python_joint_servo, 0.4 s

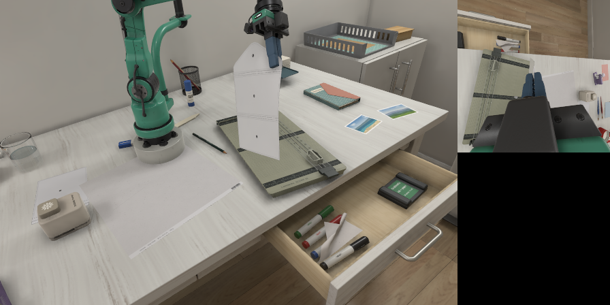R joints -9 6 85 -38 85 40, 346 -59 1030, 17 -59 -79, -53 -73 43, 2. Camera 392 -654 1230, -22 79 -58, 97 21 -9
arm.servo_j([-0.150, 0.098, 1.484, -0.663, 1.492, 0.691])
arm.gripper.move(0.002)

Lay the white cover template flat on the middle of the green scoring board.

arm.servo_j([-0.339, 0.154, 1.489, -0.656, 1.426, 0.594])
arm.gripper.move(0.000)
